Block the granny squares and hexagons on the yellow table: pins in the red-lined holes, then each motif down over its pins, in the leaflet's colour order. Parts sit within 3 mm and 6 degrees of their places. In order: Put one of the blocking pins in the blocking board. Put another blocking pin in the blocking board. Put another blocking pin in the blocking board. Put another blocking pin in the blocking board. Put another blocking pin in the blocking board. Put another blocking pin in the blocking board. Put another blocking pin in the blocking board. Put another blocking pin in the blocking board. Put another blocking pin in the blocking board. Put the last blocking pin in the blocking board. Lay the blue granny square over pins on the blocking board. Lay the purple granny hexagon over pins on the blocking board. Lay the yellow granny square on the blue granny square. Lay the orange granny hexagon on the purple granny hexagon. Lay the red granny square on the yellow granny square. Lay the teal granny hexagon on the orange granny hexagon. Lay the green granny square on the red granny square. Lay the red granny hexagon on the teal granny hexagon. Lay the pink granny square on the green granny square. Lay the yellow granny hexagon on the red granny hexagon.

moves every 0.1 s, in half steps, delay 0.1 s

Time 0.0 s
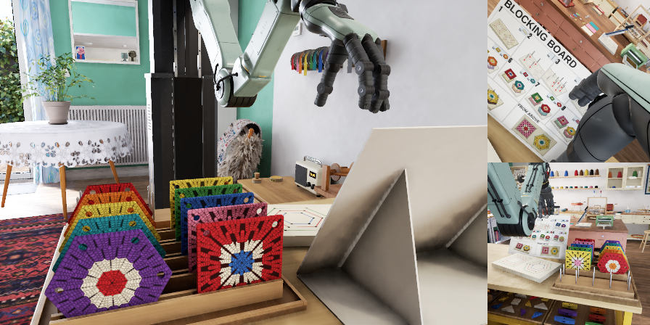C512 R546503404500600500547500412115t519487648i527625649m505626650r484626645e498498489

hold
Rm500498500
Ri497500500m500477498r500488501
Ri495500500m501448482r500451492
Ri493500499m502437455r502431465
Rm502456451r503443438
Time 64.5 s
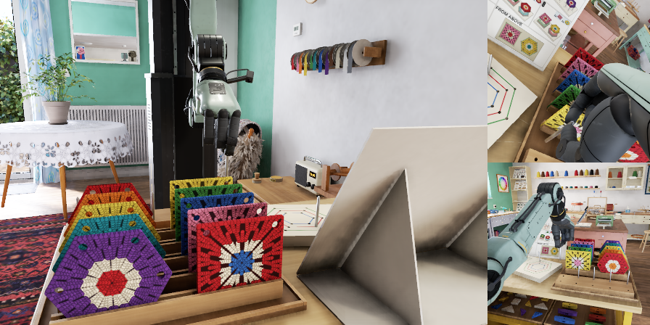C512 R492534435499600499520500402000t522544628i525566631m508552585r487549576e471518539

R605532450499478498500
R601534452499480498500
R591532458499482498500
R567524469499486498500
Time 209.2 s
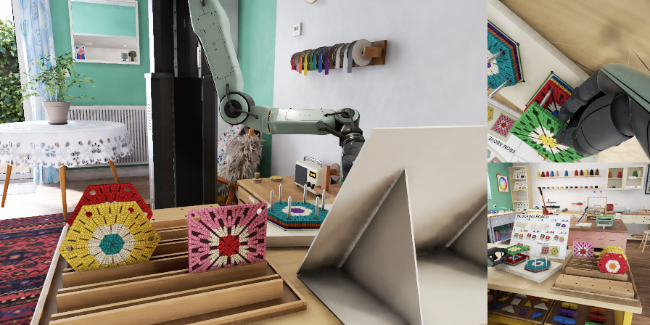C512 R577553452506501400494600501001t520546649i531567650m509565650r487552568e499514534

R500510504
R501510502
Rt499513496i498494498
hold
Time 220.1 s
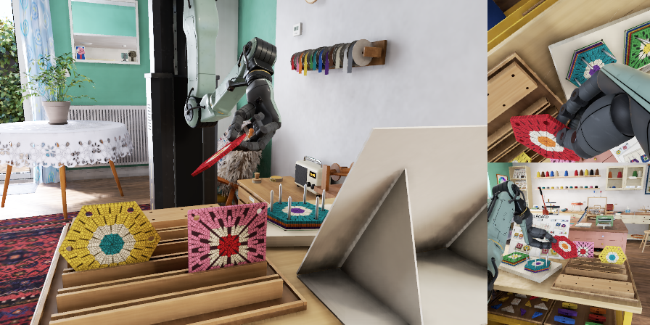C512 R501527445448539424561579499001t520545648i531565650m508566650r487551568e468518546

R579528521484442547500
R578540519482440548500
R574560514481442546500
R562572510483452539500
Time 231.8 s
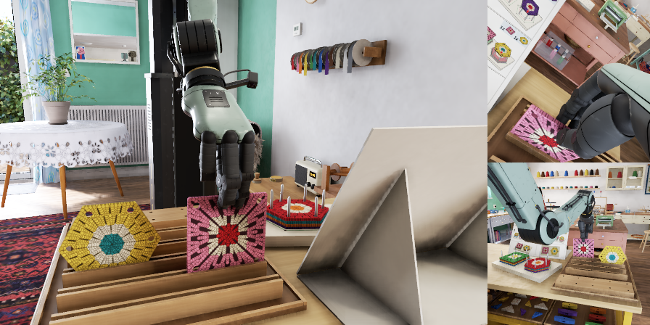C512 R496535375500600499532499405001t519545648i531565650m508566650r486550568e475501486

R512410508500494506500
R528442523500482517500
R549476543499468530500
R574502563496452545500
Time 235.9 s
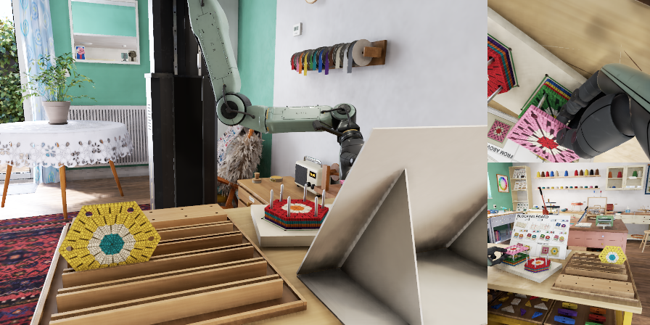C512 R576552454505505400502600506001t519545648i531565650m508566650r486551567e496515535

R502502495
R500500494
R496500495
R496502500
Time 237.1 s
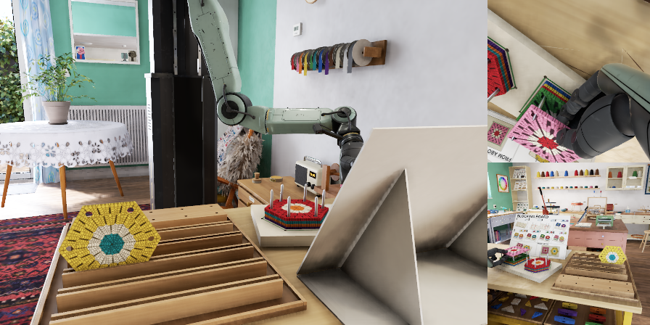C512 R576555453505505400502600506001t520545648i531565650m508565650r486551567e497515535

R499504498513500501500
R499508496529500502500t501509498i499495498m500497499
R500504494533500502500t500503499i500498499m500499499
R500502494530500501500t500499500i500501500m500501500
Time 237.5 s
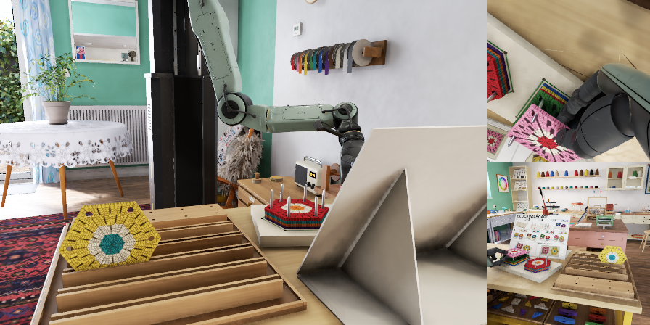C512 R576556453505516401502599516001t519545648i530565650m508566650r486551567e497514533

R501498497518500502500
Ri500501500m500501500
Rt500499500i500501500m500502500
Rt500497500i500503500m500504500
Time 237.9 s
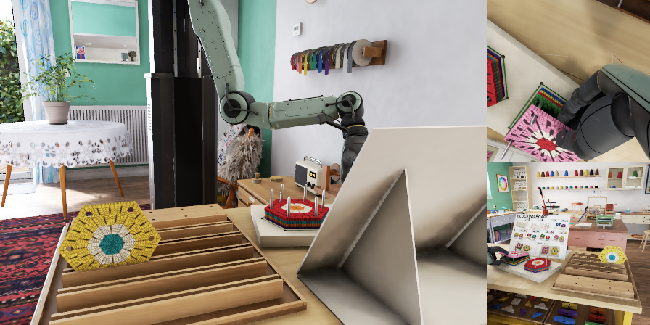C512 R576557452505530405500595530004t519543649i530566650m509567650r486551567e499514531

Rt500496500m500505500
Rt500498500
R499502503t500501500i500501500m500504501
R498502522m500504502
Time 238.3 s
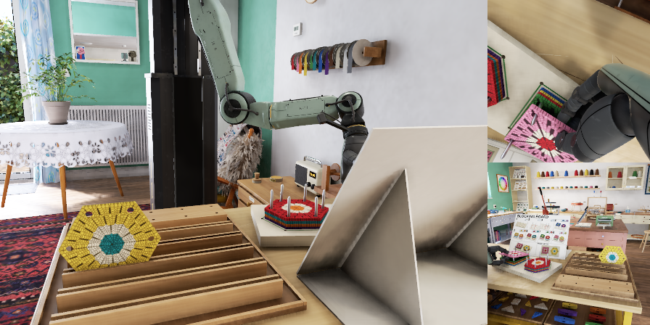C512 R576556452505530405500595530010t519540649i530569650m508569649r486551567e500513531

R498500544
R499498546m500500501
R497500536i500502500m500499499r500499503
R498500518m500499499r500499506
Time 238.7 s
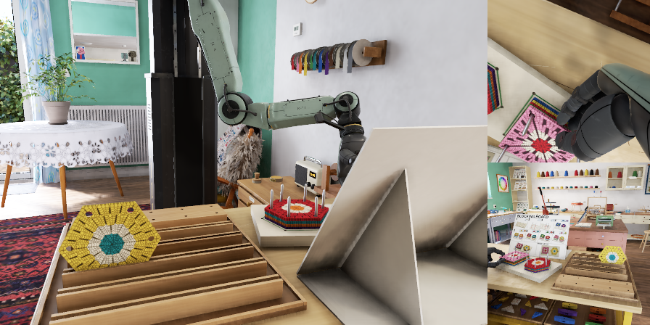C512 R576556460505530405500595530011t519541649i530570650m508573651r486551567e497514534

Rr500499506
Rt500499500r500499507
Rr500499506
Rt500498500i501501500m500502500r500499505
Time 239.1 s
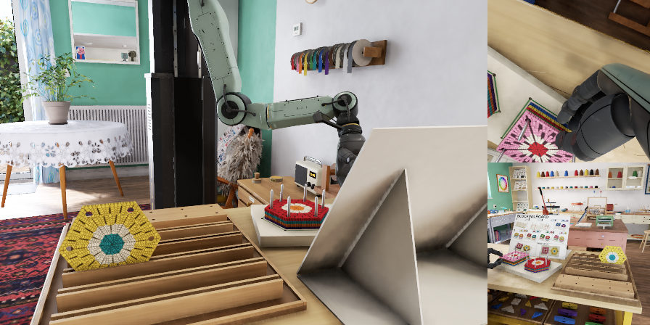C512 R576557462505530405500595530011t519541649i530572650m508571650r486550575e497515534

R500488500t500497500i501503500m500503500
R500472500
R495440498501504497500i500502500
R487412490502508495500
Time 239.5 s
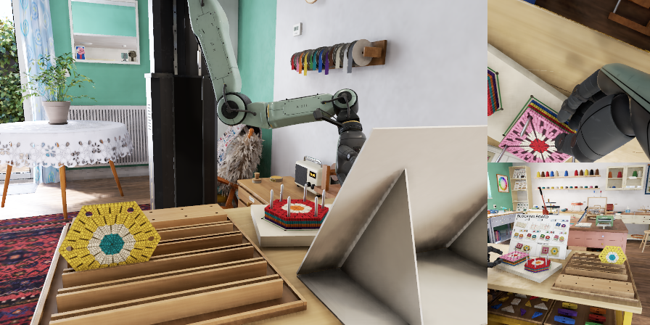C512 R576553462505530405500595530017t519538649i531574650m508574650r486549580e497515534

R469412476506518489500
R447428458509530484500
R425456441512544476500
R409480428514554469500
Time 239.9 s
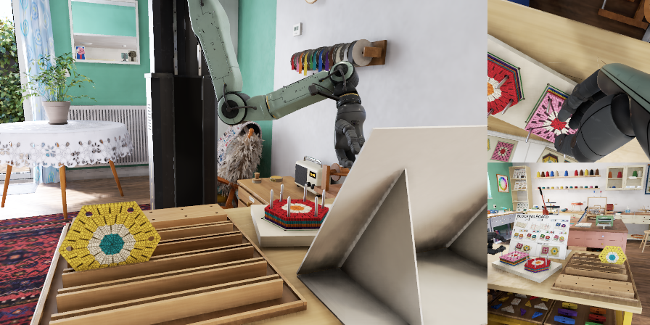C512 R568536457495534406513593534018t519538649i531575650m508574650r486549580e498514532

R400492421513558467500
R398492422513560467500
R399492424510560466500
R402494425508558467500
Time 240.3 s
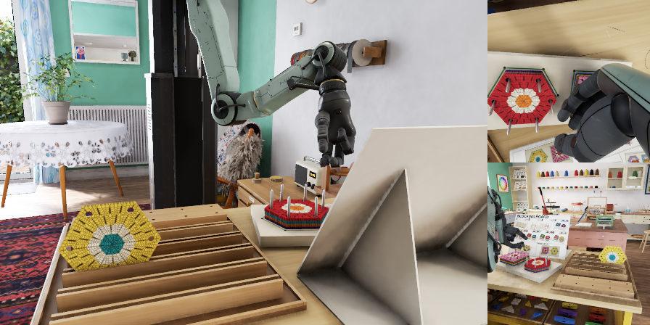C512 R546533441467550420550581530018t519538649i531575650m508574650r486549580e493514525

R402494425508558467500
R401492423508560467500
R400492421508558467500
R398494422508558467500
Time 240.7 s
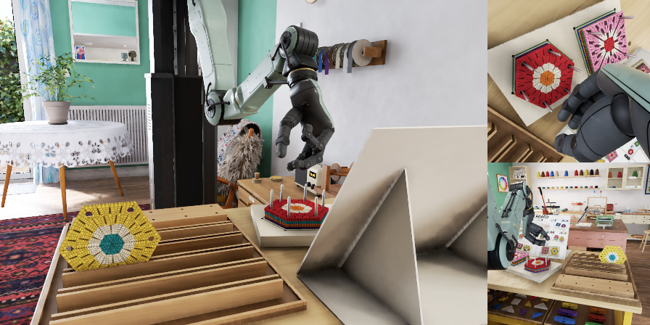C512 R523533425451566443578562505018t519538649i531575650m508574650r486549580e488513515

R397492422506560465500
R394492421505562464500
R389494421504562462500
R387494420502562463500
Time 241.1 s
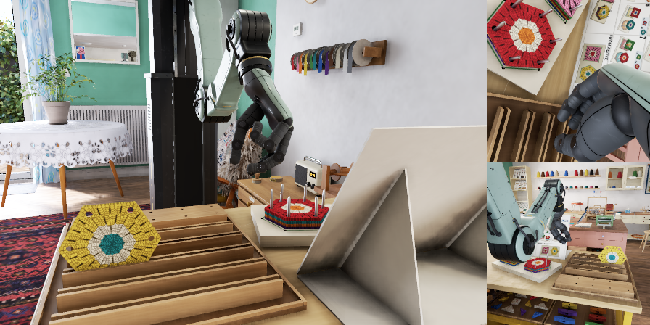C512 R503532411450581468587543474018t519538649i531575650m508574650r486549580e481510503

R389494421501562463500
R388494422501562463500
R388496423500560461500
R392498426498560462500
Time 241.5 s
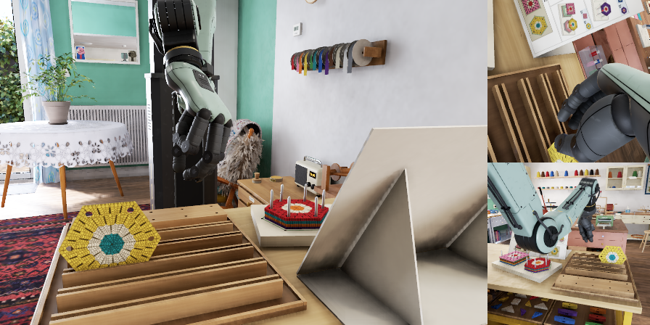C512 R475531392471595495570518430018t519538649i531575650m508574650r486549580e469504491

R404504437496552467500
R423514451496542474500
R451516468496528484500
R478512483495514493500
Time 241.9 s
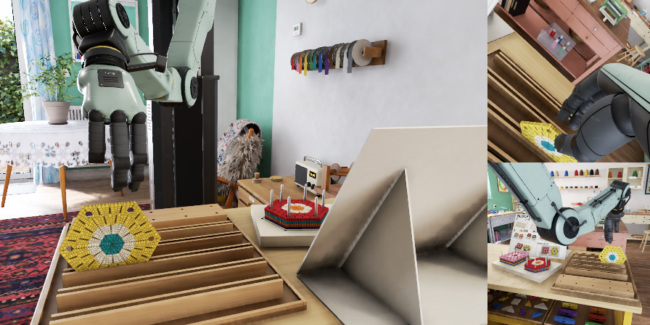C512 R454533378497600502539503408018t519538649i531575650m508574650r486549580e458498483

R495506493
R502502499498500501500
hold
hold
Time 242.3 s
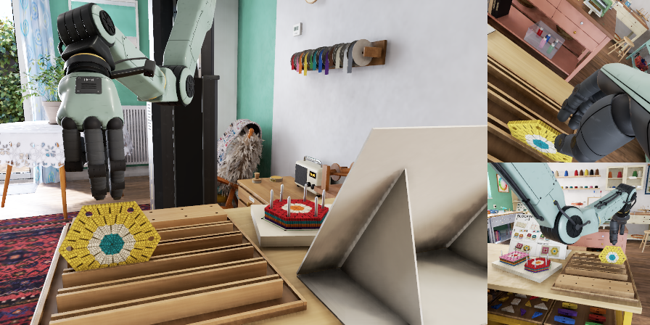C512 R451534375500600500533500405018t519538649i531575650m508574650r486549580e456498483

hold
hold
R502500499
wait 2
R500508500
R501516502
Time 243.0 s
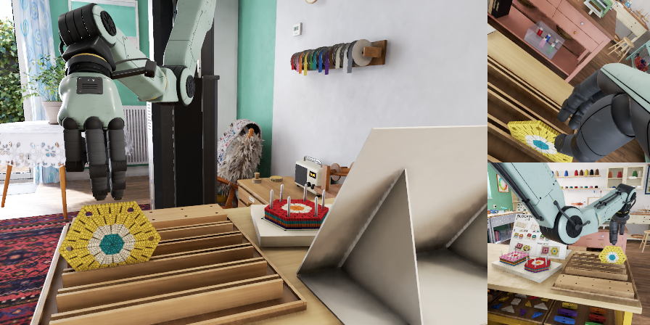C512 R451534375500600500533500406018t519538649i531575650m508574650r486549580e456498483

R501526502
R500532500
R500526500
R500516500
